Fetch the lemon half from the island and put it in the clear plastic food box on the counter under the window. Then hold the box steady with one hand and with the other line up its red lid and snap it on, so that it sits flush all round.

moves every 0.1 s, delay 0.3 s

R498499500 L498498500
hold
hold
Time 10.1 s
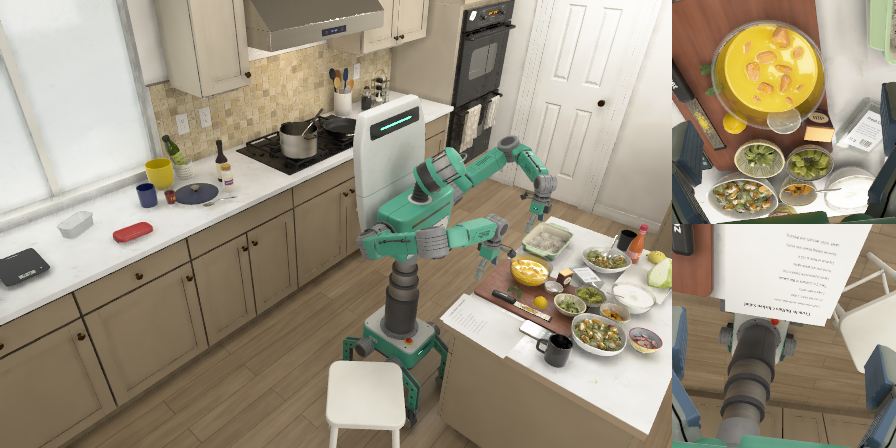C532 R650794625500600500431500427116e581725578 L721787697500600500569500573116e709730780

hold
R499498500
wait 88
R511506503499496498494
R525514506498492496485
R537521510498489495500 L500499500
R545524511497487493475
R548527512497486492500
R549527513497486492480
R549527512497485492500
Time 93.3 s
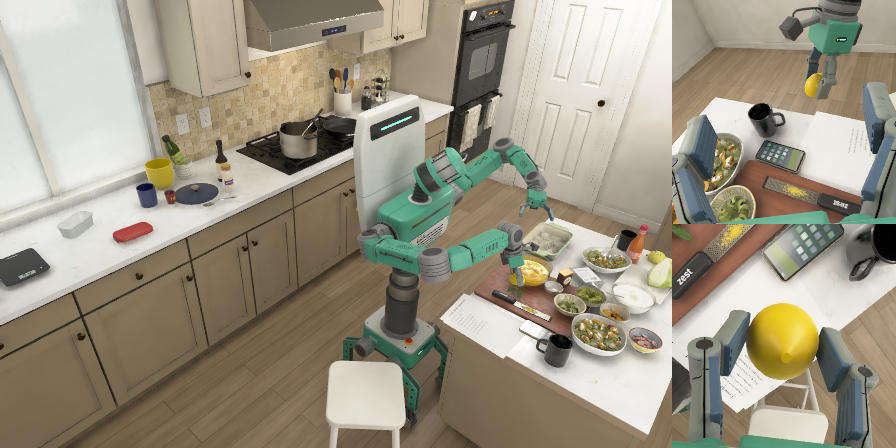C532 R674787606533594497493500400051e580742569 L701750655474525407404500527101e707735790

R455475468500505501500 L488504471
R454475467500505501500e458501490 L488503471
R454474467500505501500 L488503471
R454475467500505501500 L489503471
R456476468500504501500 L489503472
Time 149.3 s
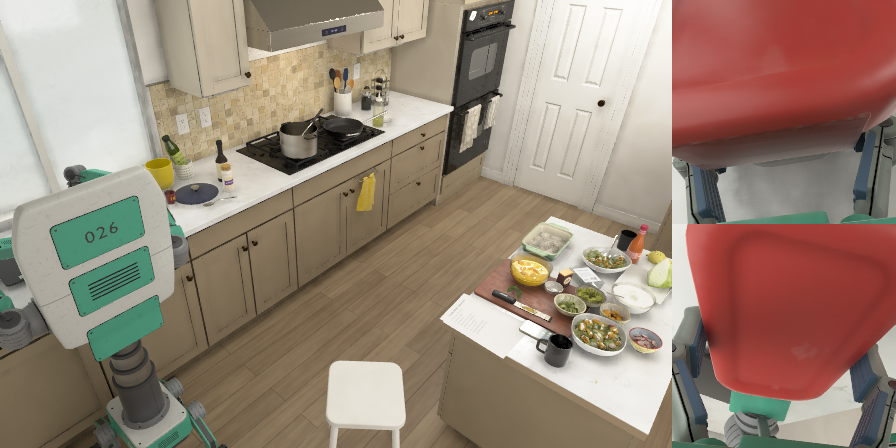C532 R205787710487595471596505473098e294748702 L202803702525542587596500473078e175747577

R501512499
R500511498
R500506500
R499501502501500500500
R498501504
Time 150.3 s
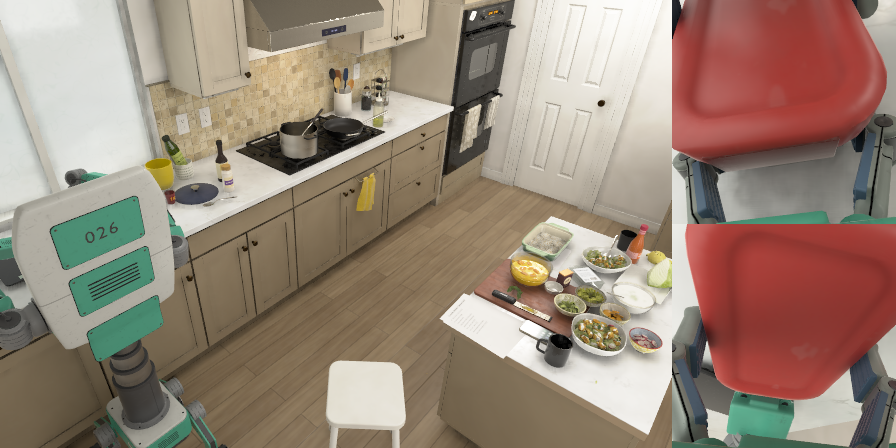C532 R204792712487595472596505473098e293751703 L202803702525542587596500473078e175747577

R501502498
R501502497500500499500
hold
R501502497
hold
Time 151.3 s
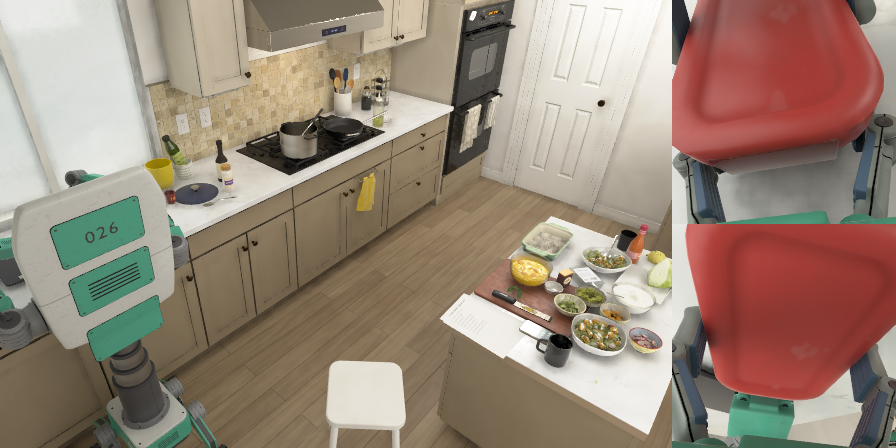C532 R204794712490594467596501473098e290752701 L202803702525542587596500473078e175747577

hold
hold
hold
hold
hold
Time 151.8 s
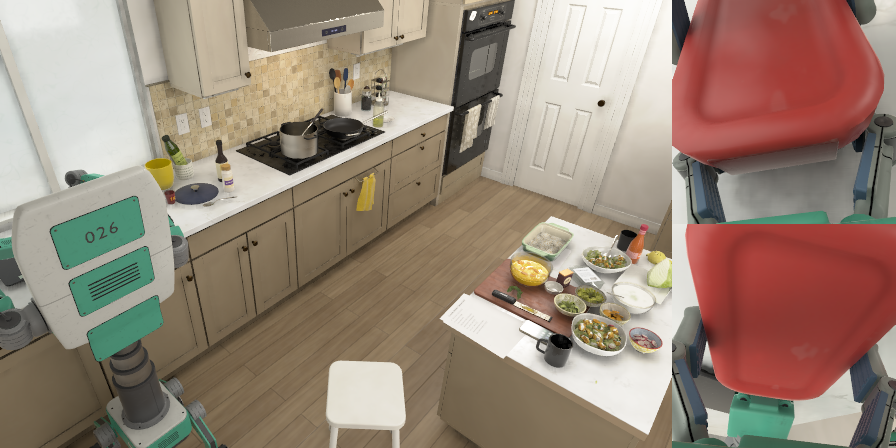C532 R205794712490594468596501473098e290752701 L202803702525542587596500473078e175747577

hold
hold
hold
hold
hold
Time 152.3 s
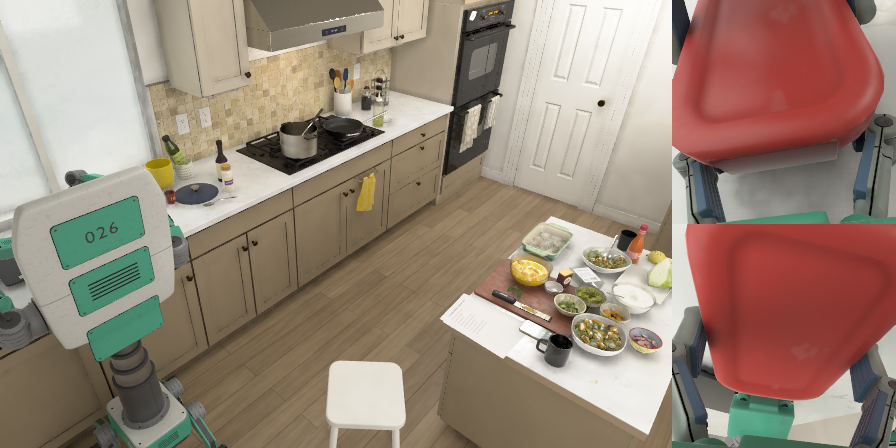C532 R205794712490594468596501473098e290752701 L202803702525542587596500473078e175747577

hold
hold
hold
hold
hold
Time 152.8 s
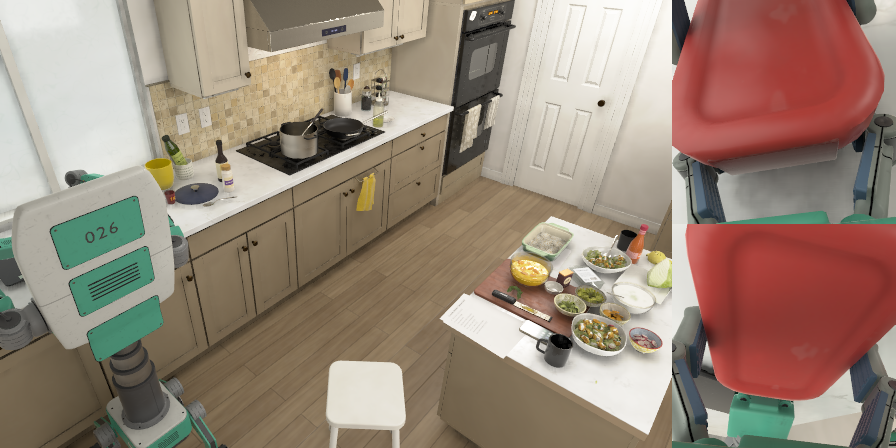C532 R205794712490594468596501473098e290752701 L202803702525542587596500473078e175747577

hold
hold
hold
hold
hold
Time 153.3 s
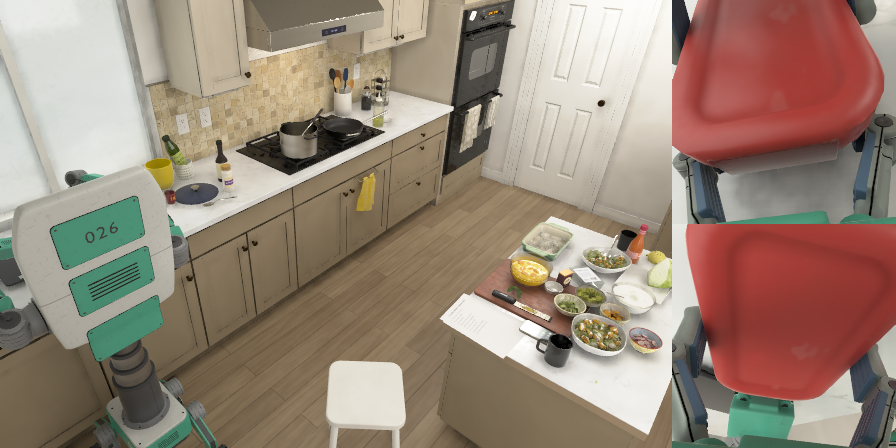C532 R205794712490594468596501473098e290752701 L202803702525542587596500473078e175747577

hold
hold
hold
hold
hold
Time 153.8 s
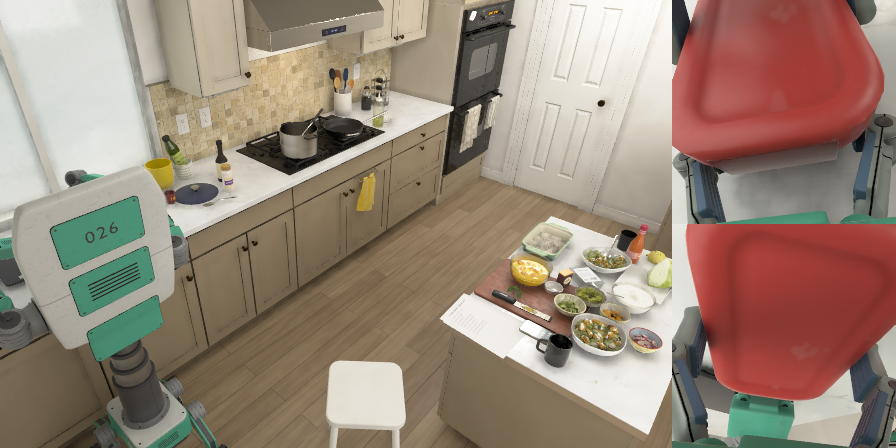C532 R205794712490594468596501473098e290752701 L202803702525542587596500473078e175747577

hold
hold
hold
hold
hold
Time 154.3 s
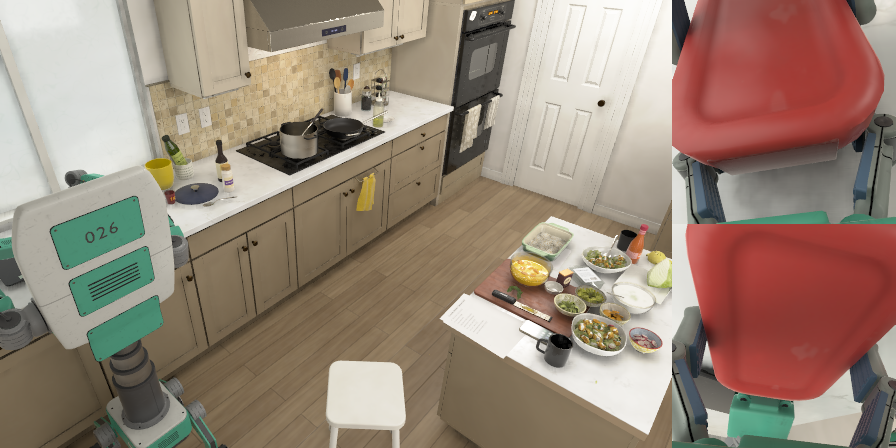C532 R205794712490594468596501473098e290752701 L202803702525542587596500473078e175747577

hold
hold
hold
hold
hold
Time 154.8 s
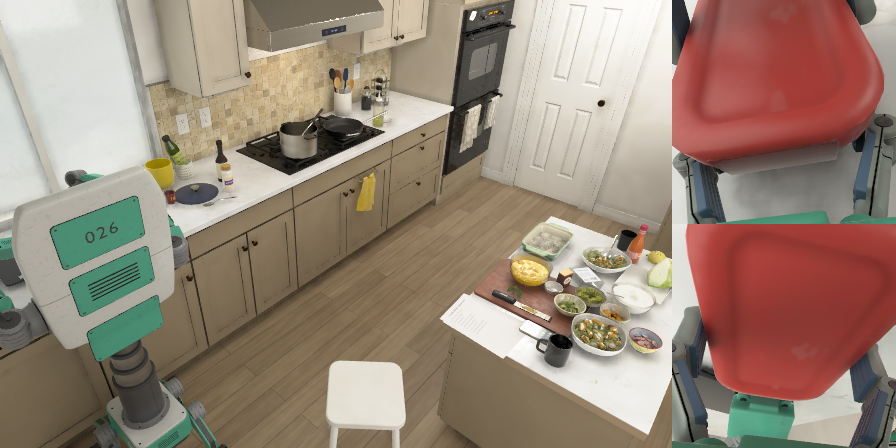C532 R205794712490594468596501473098e290752701 L202803702524542587596500473078e175747577

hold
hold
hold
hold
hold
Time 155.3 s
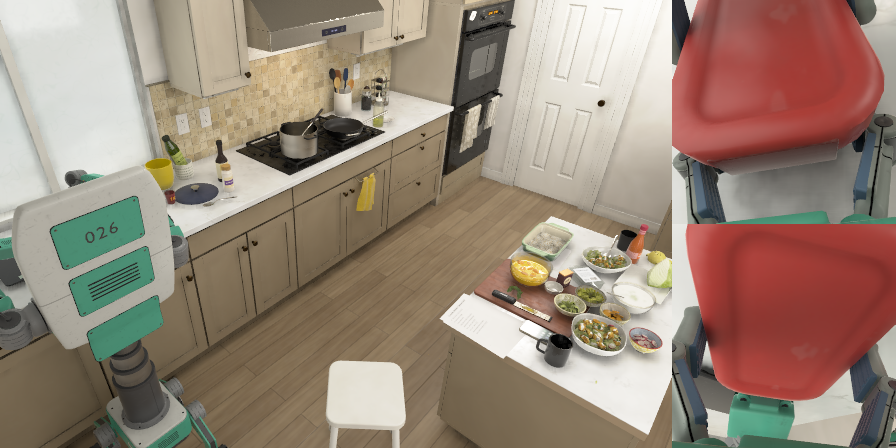C532 R205794712490594468596501473098e290752701 L202803702524542587596500473078e175747577

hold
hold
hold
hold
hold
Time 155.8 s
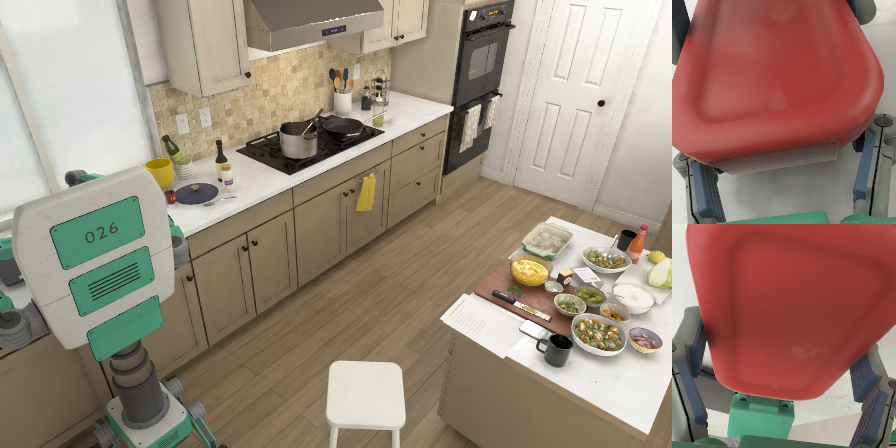C532 R205794712490594468596501473098e290752701 L202803702524542587596500473078e175747577

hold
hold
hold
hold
R501504497
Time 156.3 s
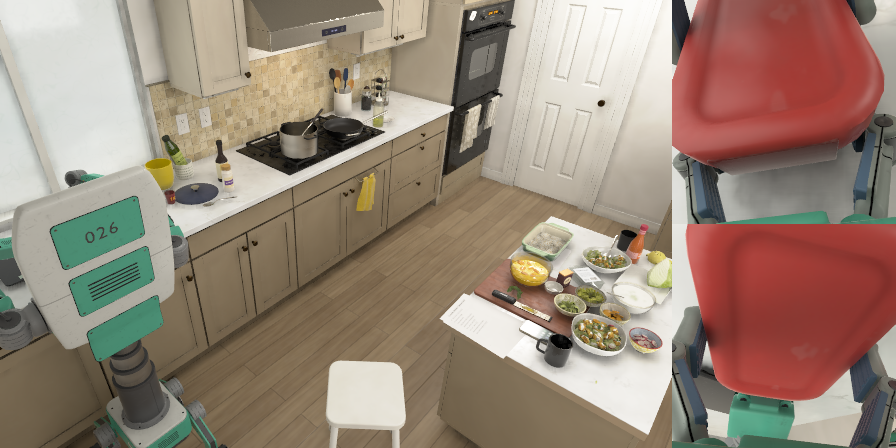C532 R205794712490594468596501473098e290752701 L202803702524542587596500473078e175747577

R501506497
R501508497
R500510497
R500513497 L501498499
R500514497
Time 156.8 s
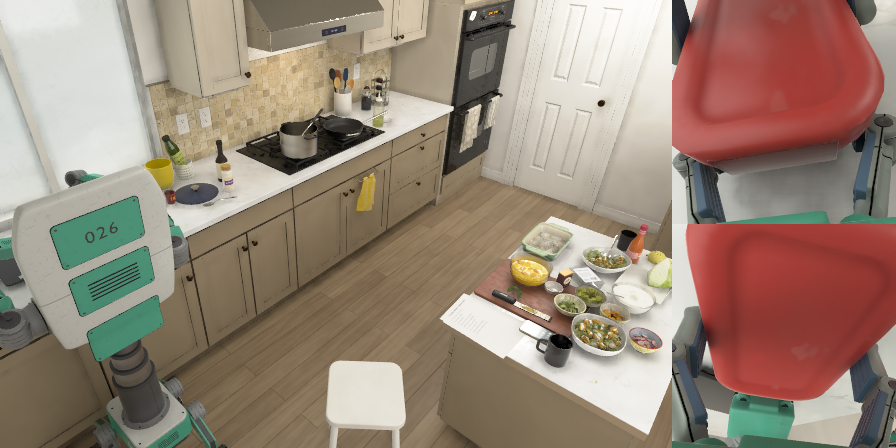C532 R205794712490594468596501473098e290752701 L202803702524542587596500473078e175747577

hold
R500514497
hold
hold
hold
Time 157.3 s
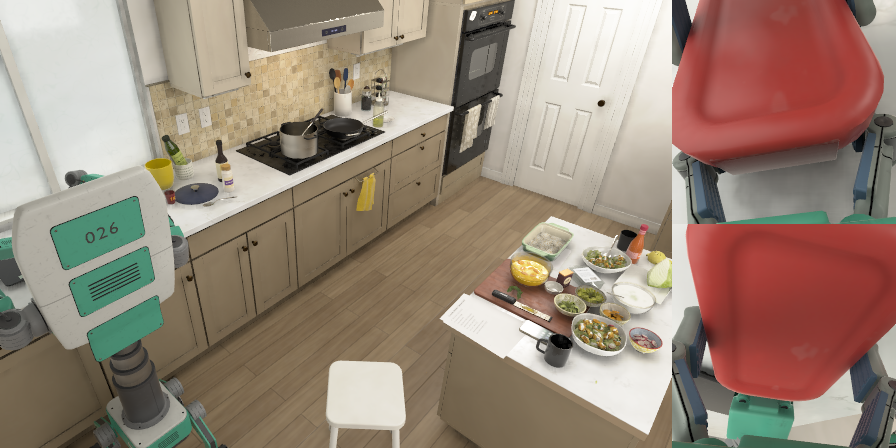C532 R205794712490594468596501473098e290753701 L202803702524542587596500473078e175747577

hold
hold
hold
hold
hold
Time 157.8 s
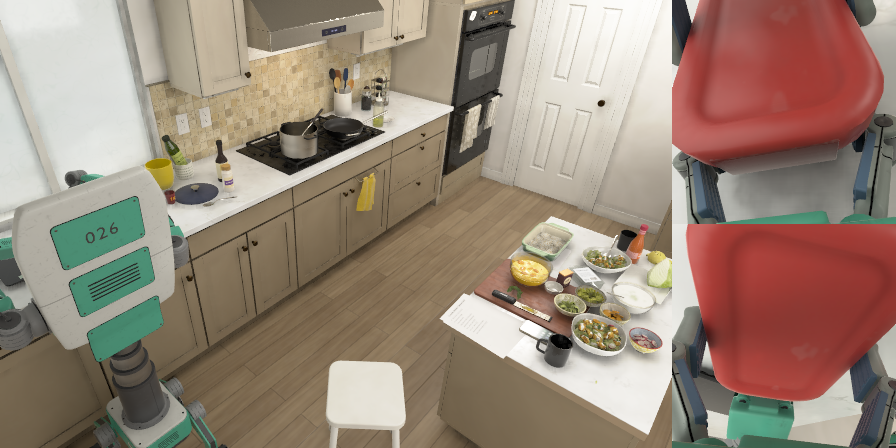C532 R205794712490594468596501473098e290753701 L202803702524542587596500473078e175747578

hold
hold
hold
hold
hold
